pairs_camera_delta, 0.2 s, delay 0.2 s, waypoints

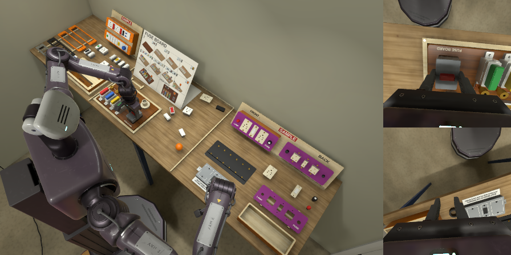R 100 360 1120, 0 53 85, -55 -71 44, 32. L -323 -76 1483, 0 54 84, -75 -56 35, 51. Base. Camera 1270, 0 -53 -85

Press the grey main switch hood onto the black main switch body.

R: position x=+0 y=+1 z=+0 rotation rx=-0.1 ry=+0.0 rz=-0.4 | L: position x=-1 y=+12 z=+11 rotation rx=+0.1 ry=-0.1 rz=-0.4 grip=-10 | base forward=+0 left=+1 turn_left=+0.0
